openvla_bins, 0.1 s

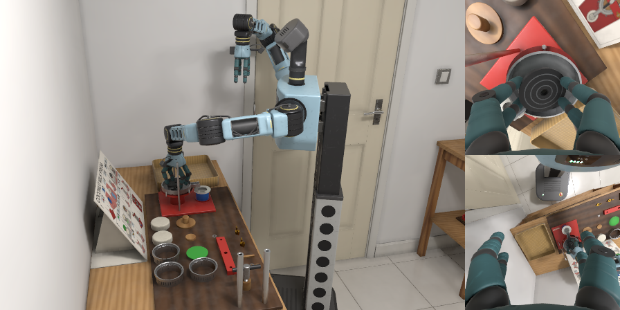R 41 -333 1861, -1 92 40, -13 40 -91, 112, tips 19 -66 131, 19 66 131, -19 66 131, -19 -66 131. L -236 113 1851, -1 92 40, -85 -22 48, 54, tips 19 34 130, 19 -36 131, -19 -35 131, -19 34 131. Base. Camera 967, 1 -92 -40

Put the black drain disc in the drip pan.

128 128 128 128 128 128 255 128 128 128 128 128 128 128 128 128 128 128 128 128 130 129 128 128 128 88 128 128 128 128 128 128 128 128 128 128 128 128 128 128 128
